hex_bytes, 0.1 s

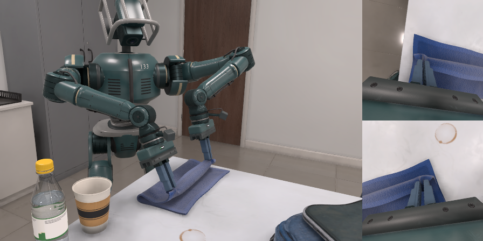R -23 390 751, 38 89 -26, -57 1 -82, 8. L 103 388 970, 24 96 -14, -50 -1 -87, 4. Camera 1196, 1 26 97, 100 -2 0

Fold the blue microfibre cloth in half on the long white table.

8297FA8387F68087FDCC582D7FF82D7F88007FFCCC
